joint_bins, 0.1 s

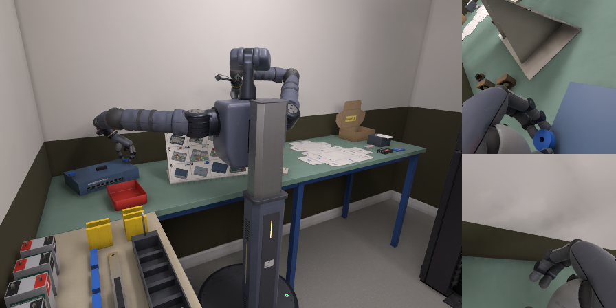R joints 129 36 -96 116 89 -103 104, 465 -143 329, 0 0 -100, 86 -50 0, 30, tips 15 24 124, 24 69 125, 6 69 125, -10 40 66, -21 39 60. L joints 97 63 -114 57 136 -94 -118, 491 479 85, 1 0 -100, 28 96 0, 17, tips 14 -31 124, 24 -63 125, 5 -62 125, -10 -43 56, -22 -42 51. Torso joints 692. Base. Camera -947 565 547, 86 -42 -31, -44 -90 1

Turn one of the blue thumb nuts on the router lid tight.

128 128 128 128 128 128 128 79 128 128 128 128 128 128 128 128 128 128 128 128 128 128 128 126 122 129 123 121 119 111 6 128 128 128 128 128 128 128 128 128 128 128 128 128 128 128 128 128 128 128
